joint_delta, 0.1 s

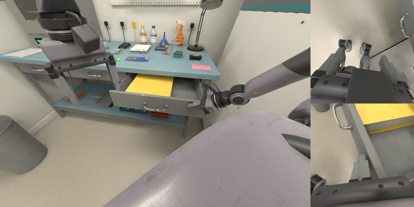R joints 2 125 -53 129 -92 -15 -12, 348 -426 811, 67 25 -70, 52 -83 21, 0. L joints 120 -2 -91 71 -61 98 -106, 401 -46 1032, 0 0 -100, 0 -100 0, 94. Torso joints 264. Camera 127 -46 1195, 61 -42 -67, -56 -83 0

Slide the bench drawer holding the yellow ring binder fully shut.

R477478534454676506418500 L500498500497500501499500
